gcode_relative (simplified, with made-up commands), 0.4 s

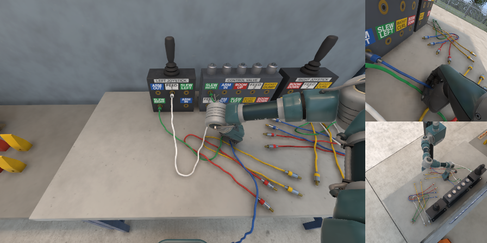R 527 -207 0, 25 5 -97, 1 -100 -5, 0, tips 18 39 105, 20 48 106, 6 44 70, -10 40 62, -21 40 56. Base. Head 0 47. Camera 133 -3 521, 68 0 -73, 0 -100 0

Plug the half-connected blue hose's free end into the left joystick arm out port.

G91 G1 X-16.5 Y-1.3 Z30.3
M100 (index) 0.7 -1.6 -0.7
M100 (middle) 0.1 0.4 -3.3
M100 (ring) 0.1 0.8 -4.1
M100 (little) -0.7 0.6 -2.6
